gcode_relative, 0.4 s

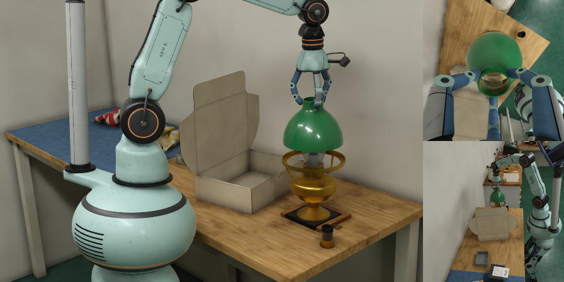R 365 -297 1146, 1 0 -100, -97 24 -1, 54, tips 0 -34 146, 31 18 146, -30 18 146. Base. Camera -1085 -1191 1592, 71 63 -31, 65 -76 -5

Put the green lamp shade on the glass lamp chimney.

G91 G1 X0.2 Y-0.6 Z-36.0 A0.0 B0.0 C0.0 S39.2
